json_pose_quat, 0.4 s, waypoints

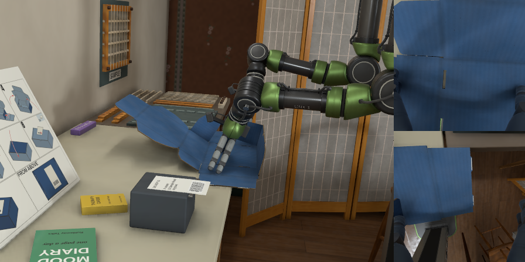R 413 -225 845, 6 -14 -99, 2 -99 14, 126, tips 0 -101 128, 12 102 129, -12 102 129. L 484 97 800, 35 2 -94, 0 -100 -2, 126, tips 0 104 126, 12 -103 129, -12 -102 128. Base. Camera 377 1386 1209, 13 -96 -24, -99 -14 6
{"right": {"position": [0.413, -0.225, 0.845], "rotation": [0.070, 0.997, 0.013, 0.030], "gripper": 0.126, "thumb": [0.000, -0.101, 0.128], "index": [0.012, 0.102, 0.129], "middle": [-0.012, 0.102, 0.129]}, "left": {"position": [0.484, 0.097, 0.800], "rotation": [0.012, -0.984, 0.002, -0.176], "gripper": 0.126, "thumb": [0.000, 0.104, 0.126], "index": [0.012, -0.103, 0.129], "middle": [-0.012, -0.102, 0.128]}, "base": [0.000, 0.000, 0.000]}

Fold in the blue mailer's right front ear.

{"right": {"position": [0.406, -0.174, 0.837], "rotation": [0.066, 0.997, 0.012, 0.042], "thumb": [0.000, -0.103, 0.126], "index": [0.012, 0.102, 0.128], "middle": [-0.012, 0.102, 0.128]}, "left": {"position": [0.481, 0.098, 0.788], "rotation": [0.014, -0.985, 0.002, -0.175], "thumb": [0.000, 0.096, 0.132], "index": [0.012, -0.102, 0.129], "middle": [-0.012, -0.093, 0.135]}}
